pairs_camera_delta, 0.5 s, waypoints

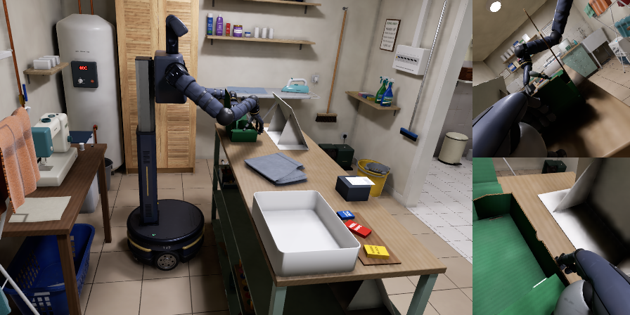R 94 -171 2189, -37 87 34, 71 3 70, 96, tips 15 -16 122, 21 106 124, 4 106 126, -12 107 122, -28 105 102. L -23 -294 2488, 3 99 -14, -18 14 97, 44, tips 15 -17 125, 21 -77 125, 4 -76 125, -13 -77 121, -28 -79 109. Base. Camera 769, 7 -92 -40

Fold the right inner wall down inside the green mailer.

R: position x=+2 y=+12 z=+6 rotation rx=+1.2 ry=+0.9 rz=-1.3 grip=-5 thumb thumb_x=-1 thumb_y=+35 thumb_z=+6 index index_x=+1 index_y=-2 index_z=+0 middle middle_x=+0 middle_y=-1 middle_z=+0 ring ring_x=+0 ring_y=-1 ring_z=+0 little little_x=+0 little_y=+0 little_z=+0 | L: position x=+19 y=+11 z=-86 rotation rx=-9.7 ry=-0.3 rz=-1.6 thumb thumb_x=+0 thumb_y=+0 thumb_z=+0 index index_x=+0 index_y=+0 index_z=+1 middle middle_x=-1 middle_y=-1 middle_z=+0 ring ring_x=+0 ring_y=+0 ring_z=+0 little little_x=+0 little_y=+0 little_z=+0 | base forward=+0 left=+0 turn_left=+0.0
